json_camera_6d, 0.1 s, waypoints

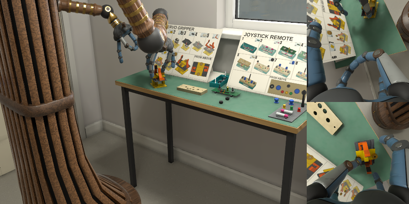R 51 -175 1895, 6 93 37, -79 -19 58, 72, tips 0 3 177, 95 0 179, 0 95 179, -94 0 179. L -101 -310 2088, 61 79 6, -38 36 -85, 0, tips 0 8 162, 131 0 169, 0 -8 162, -131 0 169. Base. Camera 629, -6 -93 -37
{"right": {"position": [0.051, -0.175, 1.895], "rotation": [-0.605, 0.329, -0.725, -0.794, -0.186, 0.579], "gripper": 0.072, "thumb": [0.000, 0.003, 0.177], "index": [0.095, 0.000, 0.179], "middle": [0.000, 0.095, 0.179], "ring": [-0.094, 0.000, 0.179]}, "left": {"position": [-0.101, -0.310, 2.088], "rotation": [0.692, -0.499, -0.522, -0.380, 0.364, -0.851], "gripper": 0.000, "thumb": [0.000, 0.008, 0.162], "index": [0.131, 0.000, 0.169], "middle": [0.000, -0.008, 0.162], "ring": [-0.131, 0.000, 0.169]}, "base": [0.000, 0.000, 0.000]}

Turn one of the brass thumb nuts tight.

{"right": {"position": [0.051, -0.171, 1.897], "rotation": [-0.957, 0.158, -0.245, -0.286, -0.341, 0.896], "gripper": 0.075, "thumb": [0.000, 0.000, 0.179], "index": [0.095, 0.001, 0.179], "middle": [0.000, 0.094, 0.179], "ring": [-0.095, 0.000, 0.178]}, "left": {"position": [-0.101, -0.310, 2.089], "rotation": [0.689, -0.497, -0.527, -0.385, 0.364, -0.848], "gripper": 0.000, "thumb": [0.000, 0.007, 0.161], "index": [0.131, 0.000, 0.168], "middle": [0.000, -0.006, 0.161], "ring": [-0.131, 0.000, 0.169]}, "base": [0.000, 0.000, 0.001]}
